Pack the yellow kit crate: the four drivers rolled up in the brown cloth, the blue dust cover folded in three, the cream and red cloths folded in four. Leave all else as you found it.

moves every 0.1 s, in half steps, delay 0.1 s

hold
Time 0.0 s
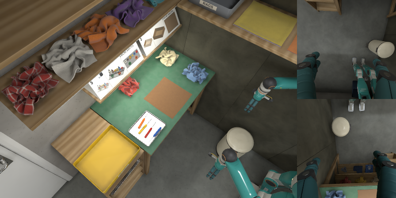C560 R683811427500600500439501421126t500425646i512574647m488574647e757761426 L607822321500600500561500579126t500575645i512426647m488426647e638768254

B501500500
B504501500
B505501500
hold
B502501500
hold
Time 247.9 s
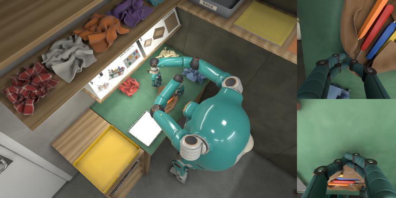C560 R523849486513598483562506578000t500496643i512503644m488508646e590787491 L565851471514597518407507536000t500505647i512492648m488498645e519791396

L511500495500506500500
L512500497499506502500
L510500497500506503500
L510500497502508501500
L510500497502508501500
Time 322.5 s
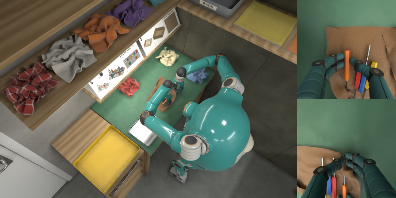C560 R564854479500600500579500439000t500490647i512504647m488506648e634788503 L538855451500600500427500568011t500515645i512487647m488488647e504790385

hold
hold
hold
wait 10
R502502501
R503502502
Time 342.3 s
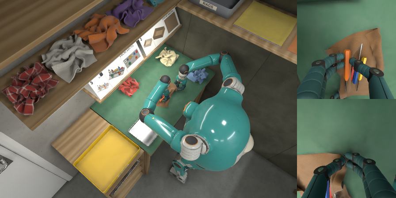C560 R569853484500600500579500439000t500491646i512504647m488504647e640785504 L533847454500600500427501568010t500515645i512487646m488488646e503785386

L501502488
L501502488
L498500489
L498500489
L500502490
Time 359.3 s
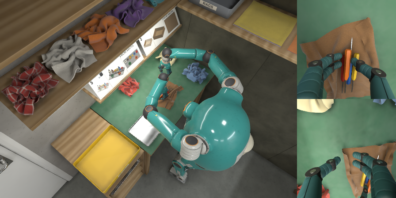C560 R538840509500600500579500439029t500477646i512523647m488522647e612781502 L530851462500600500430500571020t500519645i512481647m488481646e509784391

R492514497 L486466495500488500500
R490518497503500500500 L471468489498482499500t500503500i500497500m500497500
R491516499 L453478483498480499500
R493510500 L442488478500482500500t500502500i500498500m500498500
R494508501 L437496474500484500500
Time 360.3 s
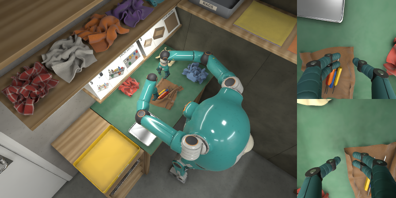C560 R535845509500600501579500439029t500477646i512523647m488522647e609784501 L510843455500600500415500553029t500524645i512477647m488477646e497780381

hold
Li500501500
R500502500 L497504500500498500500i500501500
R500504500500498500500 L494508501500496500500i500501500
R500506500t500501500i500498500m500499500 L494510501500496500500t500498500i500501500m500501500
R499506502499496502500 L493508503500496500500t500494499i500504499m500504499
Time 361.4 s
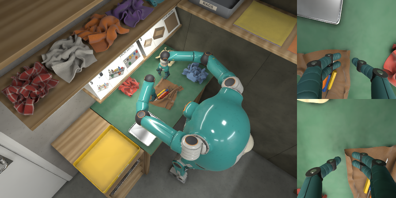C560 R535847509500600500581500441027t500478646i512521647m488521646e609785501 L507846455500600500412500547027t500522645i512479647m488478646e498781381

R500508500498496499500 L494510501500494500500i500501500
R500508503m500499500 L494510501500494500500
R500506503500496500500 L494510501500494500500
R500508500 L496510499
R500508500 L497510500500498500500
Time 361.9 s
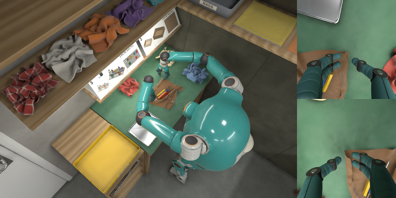C560 R535849510500600500583500444025t500478646i512520647m488520646e609785500 L505849455500600500409500542026t500522645i512479646m488479646e498783381

R500510500500498500500 L497512500
R499510502 L497512500500498500500
R500510500 L498512499
R500510500 L498510499
R500510500 L498510499
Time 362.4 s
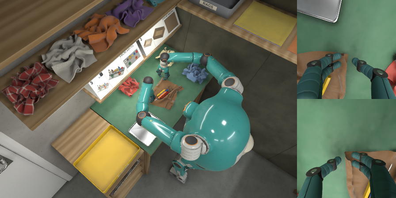C560 R535852510500600500584500445025t500478646i512520647m488520646e609786500 L505852455500600500409501541025t500522645i512479646m488479646e499784381

R499510502500498500500 L499510502502498501500
R499508502 L499508502
L500504500
hold
hold
hold
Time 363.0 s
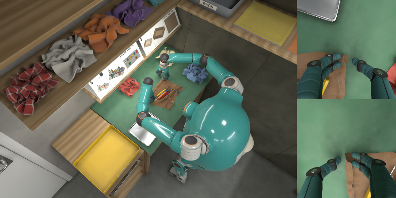C560 R535854510500600500584500446025t500478646i512520647m488520646e608787500 L504854455500600500409500540025t500522645i512479646m488479646e499785381

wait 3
L500502500i500501500
Lt500499500
L499502502t500500501
L496500502t500499500
L496500502t500496499i500503499m500503500
L496500502t500495500i500504500m500504500
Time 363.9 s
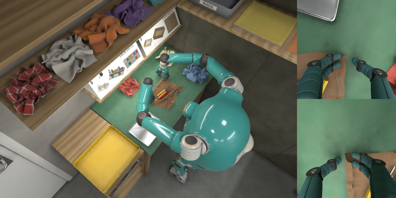C560 R535854510500600500584500446025t500478646i512520647m488520646e608787500 L504854455500600500409500540025t500522645i512480646m488479646e499785381

L496500502i500504500
Lt500497501i500504501m500504501
L496500502t500496500i500504500m500504500
L496500502t500496500i500504500m500504500
L496500502t500498499i500502499m500502499
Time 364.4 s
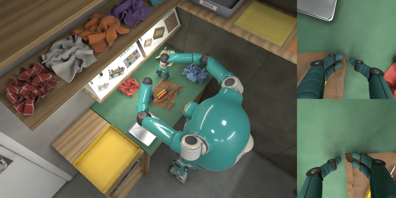C560 R535854510500600500584500446025t500478646i512520647m488520646e608787500 L503854455500600500408500540013t500515646i512486647m488484647e499785382

Lt500499500i500501500m500501500
Lt500498500i500501500m500501500
Lt500495498i500503499m500504499
Lt500495498i500504499
Lt500501500i500500501m500502500
Li500499501m500501501
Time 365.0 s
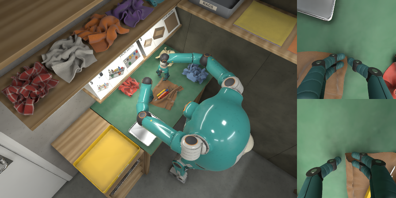C560 R535854510500600500584500446025t500478646i512520647m488520646e608787500 L503854456500600500409500540005t500510644i512489646m488487646e500785382

Rt500503500i500498500m500499500 Lt500502502i500500501
Rt500506500i500495500m500495500 Lt500497501i500505500m500505500
Lm500506500
Rt500506500i500495500 Lt500495500i500505500
Rt500506500i500495500m500495500 Lt500495500i500505500m500506500
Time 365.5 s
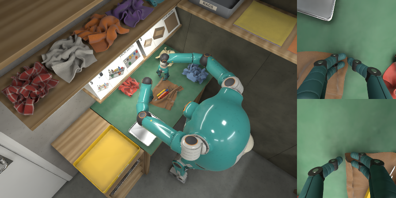C560 R535854510500600500584500446017t500483646i512517647m488517646e608787500 L503854456500600500409500540002t500510646i512492647m488490647e500785382

Rt500506500i500495500m500495500 Lt500495500i500506500m500506499
Rt500506500i500495500 Lt500494499i500506499m500507499
Rt500506500i500495500m500495500 Lt500498499i500504499m500506499
Rt500506500i500495500m500495500 Lt500494497i500506497m500506497
R500500500t500506500i500495500m500495500 Lt500491496i500508496m500508496
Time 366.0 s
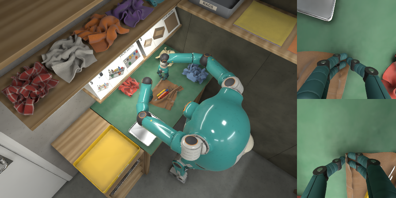C560 R535854510500600500584500446003t500491646i512510647m488511646e608787500 L503854456500600500409500540000t500508647i512494648m488493648e499785382

Rt500506500i500495500m500495500 Li500507497
Ri500494500m500495500 Lm500505498
Ri500493499m500494499
Rt500503498i500493499m500492499
Rt500506497i500495498m500496498
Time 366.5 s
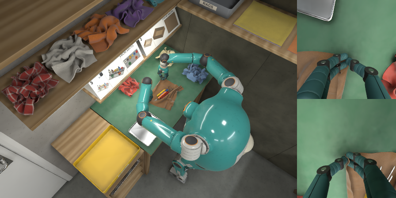C560 R535854510500600500584500446000t500494648i512506648m488507648e608787500 L503854456500600500409500540000t500506646i512495647m488496647e499785382

Rt500510495i500493496m500493496
Rt500511495i500493496
Rm500493497
hold
hold
Rt500511495i500492497m500492497 Lt500492497i500508497m500506498
Rt500515493i500489495m500488495 Lt500488494i500511495m500509496
Rt500517491i500488494m500487494 Lt500486493i500512494m500510495
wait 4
R501498498 L500500500
R504494498 L501496498500502500500
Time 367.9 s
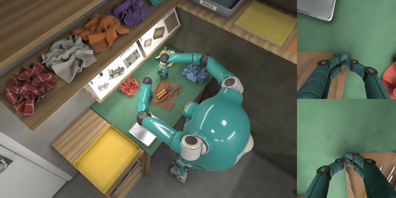C560 R535853510500600500584500446000t500496646i512504647m488507647e608787500 L503854456500600500409500540000t500505645i512496647m488499645e499785382

R504492498 L502494497500504500500
R504490498t500516492 L504492498500504500500
R504488495500502500500 L503490500498504499500
R504490495 L503490500500504500500i500507497
R505490496 L504492498500504500500
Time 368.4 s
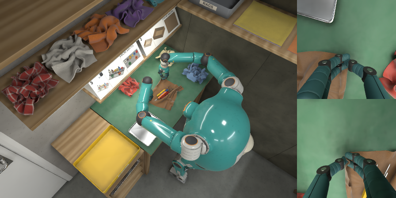C560 R536851509500600500584500445000t500496646i512504647m488507647e610786500 L503852455500600500410500543000t500501644i512500645m488500645e499784382

R505490496 L502494497
R504490498 L504492498500504500500
R502490497500502500500 L504492498500504500500
R502494497 L502494497t500501500i500498500m500499500
R501498498 Lm500499501
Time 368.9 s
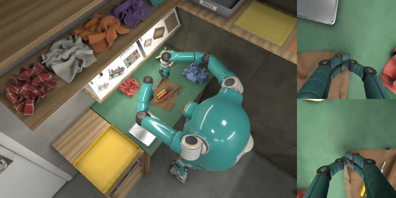C560 R537848508500600500583500444000t500496646i512504647m488507647e611785501 L504850455500600500411500546000t500501644i512500645m488500645e498783381

Lm500499501
Lt500502501i500498501m500498501
Li500498501
Lt500503501i500497501m500498501
Lm500497501
Li500497501
Lt500503500
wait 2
Lm500497501
Li500496501
Lt500503500m500496501
Lt500506501i500493502m500494502
L502498501t500511501i500489502m500489502
Lt500516502i500484503m500484503
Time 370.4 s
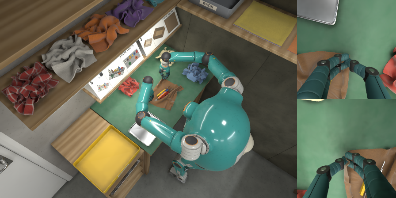C560 R538848508500600500583500444000t500496646i512504647m488507647e611785501 L504850454500600500411500546000t500503642i512498645m488498645e498783381

L502498501t500511502i500489502m500489502
L503498500500498500500t500509501i500490500m500490500
L503498500t500506501i500493500m500493500
L502498501499498502500t500506500i500493499m500494499
L502498501t500505501i500494500m500495500
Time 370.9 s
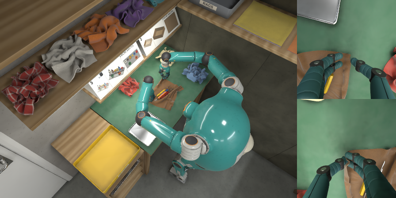C560 R538848508500600500583500444000t500496646i512504647m488507647e611785501 L505849455500600500411500546021t500520645i512482647m488482647e498783381

L503498500500498500500t500505501i500495500m500495500
L503498500t500505500i500495500m500494500
Lt500504500m500496500
hold
hold
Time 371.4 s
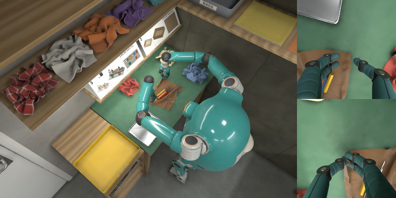C560 R538848508500600500583500444000t500496646i512504647m488507647e611785501 L506849455500600500410500544035t500527645i512474647m488474647e498783381

Lt500499500i500500499
Lt500499500i500501500
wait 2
L502500501500506500500
L503500502500516500500
L504500505500526500500
L503500507500532500500m500501500
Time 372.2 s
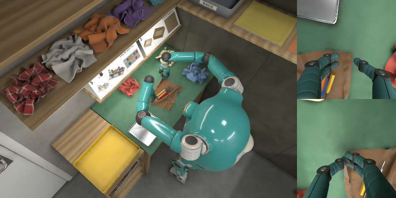C560 R538848508500600500583500444000t500496646i512504647m488507647e611785501 L506849455500600500414500551036t500527645i512474647m488474647e498782381

L504500505500536500500
L504500505500536500500
L504500505500536500500
L504502505500534500500
L504502505500534500500
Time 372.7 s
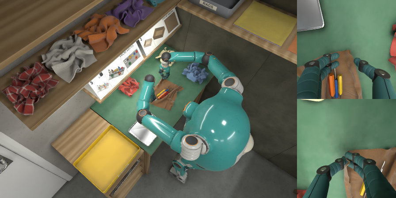C560 R538848508500600500583500444000t500496646i512504647m488507647e611785501 L507849457500600500436500577035t500527645i512474647m488474647e499781383

L502500504500536500500
L502500504500536500500
L502502504500534500500
L504502505500534500500
L502500504500534500500
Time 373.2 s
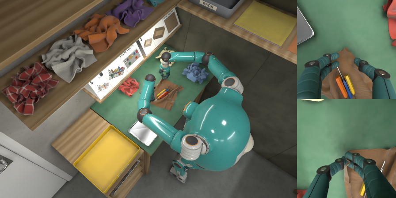C560 R538848508500600500583500444000t500496646i512504647m488507647e611785501 L508849458500600500464500593035t500527645i512474647m488474647e500781384

L502500504500536500500
L502502504500536500500t500499500i500501500m500502500
L502502504500534500500m500501500
L502502504500534500500
L500502503500536500500
